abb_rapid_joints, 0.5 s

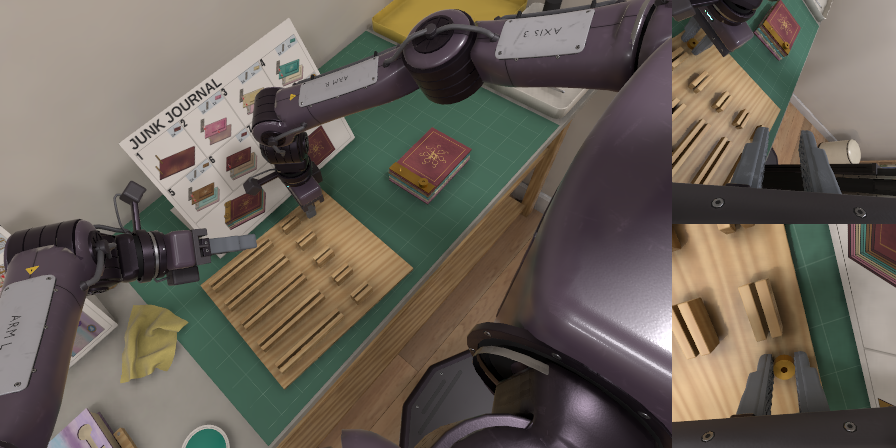R joints 72 -4 -110 28 -65 7 56, 587 -57 21, 0 0 -100, 95 -32 0, 18. L joints 97 46 -118 82 -45 61 -97, 496 134 249, -32 -76 -57, -71 -21 67, 26. Torso joints 823. Base. Camera 118 250 831, 41 -33 -85, -77 -63 -13
T_ROB_R: MoveAbsJ [71.9,-4.5,-109.7,28.5,-65.3,6.5,56.4], vmax, fine, tool0;
T_ROB_R: g_MoveTo 17.8;
T_ROB_L: MoveAbsJ [97.3,45.9,-117.8,81.6,-44.9,60.8,-97.0], vmax, fine, tool0;
T_ROB_L: g_MoveTo 26.4;
Set_torso [823.3];
Set_base [0.0,0.0,0.0];

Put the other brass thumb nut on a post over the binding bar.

T_ROB_R: MoveAbsJ [73.6,-2.0,-108.0,33.2,-66.6,4.9,57.7], vmax, fine, tool0;
T_ROB_R: g_MoveTo 0.1;
T_ROB_L: MoveAbsJ [97.3,45.9,-117.8,81.6,-44.9,60.7,-97.0], vmax, fine, tool0;
